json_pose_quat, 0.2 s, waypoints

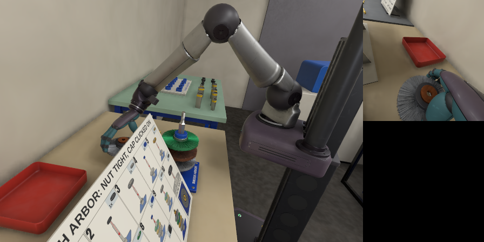R 508 325 64, -24 14 -96, 47 88 1, 96, tips 15 -13 121, 21 118 116, 4 118 118, -13 114 117, -29 110 98. Base. Camera 61 796 478, 40 -82 -41, -87 -48 11
{"arm": {"position": [0.508, 0.325, 0.064], "rotation": [0.137, -0.241, -0.960, -0.038], "gripper": 0.096, "thumb": [0.015, -0.013, 0.121], "index": [0.021, 0.118, 0.116], "middle": [0.004, 0.118, 0.118], "ring": [-0.013, 0.114, 0.117], "little": [-0.029, 0.110, 0.098]}, "base": [0.000, 0.000, 0.000]}

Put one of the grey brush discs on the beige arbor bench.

{"arm": {"position": [0.509, 0.325, 0.023], "rotation": [0.133, -0.249, -0.959, -0.040], "thumb": [0.015, 0.016, 0.125], "index": [0.020, 0.104, 0.121], "middle": [0.004, 0.108, 0.121], "ring": [-0.012, 0.110, 0.119], "little": [-0.029, 0.111, 0.098]}}
